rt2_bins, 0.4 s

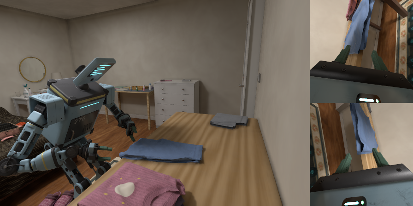R 442 -146 795, 77 59 -24, 30 0 95, 64. L 449 131 797, 76 -59 -26, -31 1 -95, 64. Base. Camera 1120 -867 1333, -43 87 -24, 90 43 -4

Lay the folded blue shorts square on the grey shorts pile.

0 129 128 118 127 110 129 107 128 128 119 127 110 128 106 128 128 128
